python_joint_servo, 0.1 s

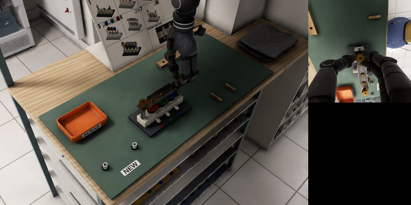R joints 127 23 -128 109 -59 27 8, 719 -96 128, -4 1 -100, -96 28 5, 12, tips 0 -19 176, 15 16 178, -15 15 177. Torso joints 605. Base. Camera 298 534 785, 44 -54 -72, -75 -66 4
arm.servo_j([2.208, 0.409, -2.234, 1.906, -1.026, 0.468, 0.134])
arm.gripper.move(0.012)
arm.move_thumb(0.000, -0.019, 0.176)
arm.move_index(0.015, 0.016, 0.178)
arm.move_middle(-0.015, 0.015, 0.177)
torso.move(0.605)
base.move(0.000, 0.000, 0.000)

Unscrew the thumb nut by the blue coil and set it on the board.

arm.servo_j([2.241, 0.372, -2.285, 1.905, -0.983, 0.489, -0.285])
arm.gripper.move(0.000)
arm.move_thumb(0.000, 0.000, 0.168)
arm.move_index(0.015, 0.000, 0.171)
arm.move_middle(-0.015, 0.002, 0.171)
